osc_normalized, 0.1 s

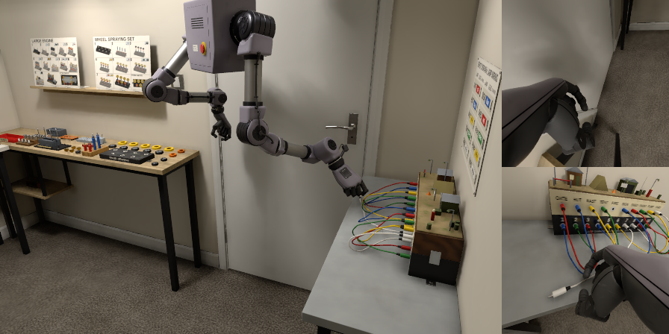R 373 -407 34, 40 9 -91, 1 -100 -10, 11, tips 16 28 108, 22 64 109, 5 43 75, -11 40 66, -27 38 59. L 89 279 137, -48 3 -88, -88 2 48, 11, tips 15 -28 108, 22 -64 110, 5 -44 74, -11 -40 66, -27 -38 59. Base. Camera -604 -1338 646, 45 82 -35, 87 -49 -3

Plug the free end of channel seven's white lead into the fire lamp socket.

[0.029, 0.008, -0.025, 0.003, 0.003, 0.128, 0.79, 0.000, 0.000, 0.000, 0.000, 0.000, 0.000, 0.000, 0.000, 0.000, 0.000, 0.000, 0.000, 0.000, 0.000, 0.000, 0.000, 0.000, 0.000, 0.000, 0.000, 0.000, 0.78, 0.000, 0.000, 0.000, 0.000, 0.000, 0.000, 0.000, 0.000, 0.000, 0.000, 0.000, 0.000, 0.000, 0.000, 0.000, 0.000, 0.000, 0.000]
